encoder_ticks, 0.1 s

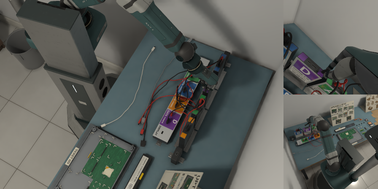R joints 101 41 90 12 -4, -50 -646 185, -4 1 -100, -13 -99 0, 0, tips 15 37 126, 16 55 126, 7 45 63. Torso joints 686. Base. Camera -721 -699 1431, 39 22 -89, 35 -93 -7
3194,2517,3073,2181,2004,0,15,37,126,16,55,126,7,45,63,686,0,0,2048

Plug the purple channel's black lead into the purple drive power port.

3190,2518,3074,2179,2011,0,16,47,123,18,45,123,7,45,65,686,0,0,2048
